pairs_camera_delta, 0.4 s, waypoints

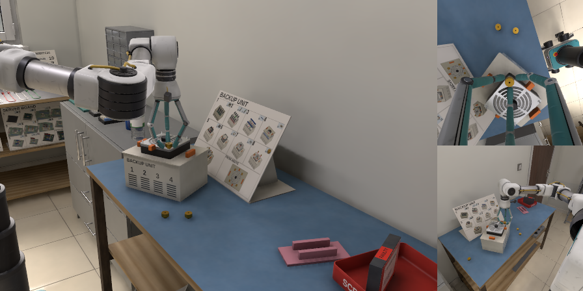R -157 -6 1357, -1 94 35, -93 -13 34, 29, tips 0 -21 199, 18 11 199, -18 10 199. Base. Camera 1463, 1 -94 -35

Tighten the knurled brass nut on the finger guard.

position x=+0 y=+0 z=+0 rotation rx=+0.4 ry=-61.6 rz=-23.1 grip=+1 thumb thumb_x=+0 thumb_y=+1 thumb_z=+0 index index_x=+0 index_y=+0 index_z=+0 middle middle_x=+1 middle_y=+0 middle_z=+0
